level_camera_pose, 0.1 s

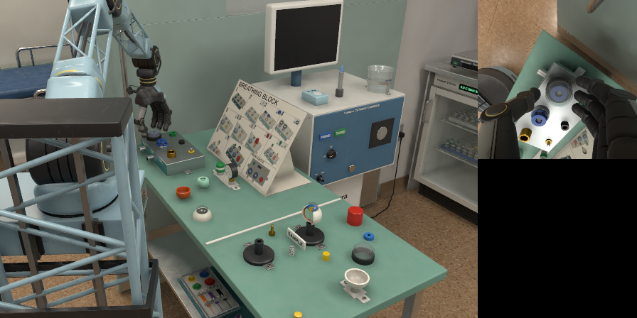R -332 694 1655, 0 100 0, 50 0 87, 64, tips 0 -44 176, 30 42 178, 0 43 178, -30 42 178. Base. Camera 790, 0 45 89, 100 0 0
R417674664500600500550500587064t500500500i500500500m500500500r500500500 B500500500

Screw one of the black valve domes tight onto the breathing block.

R417674664500600500510500599064i500501500r500501500
